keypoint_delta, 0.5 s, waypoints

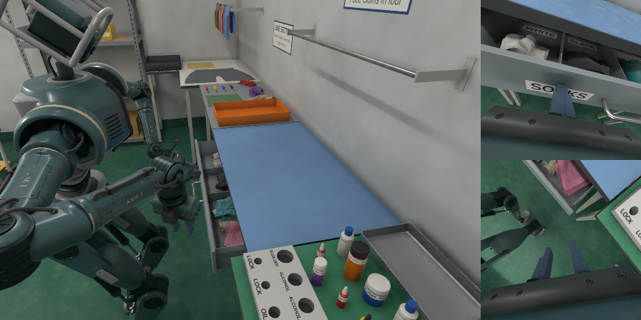R -154 543 541, 4 99 17, 95 1 -30, 33. L -224 743 1153, 85 52 13, 18 -5 -98, 0. Base. Camera 1472, 0 52 86, 100 0 0

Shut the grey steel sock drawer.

R501500501500500499500501499 L589523513518461518513459526 B500500500
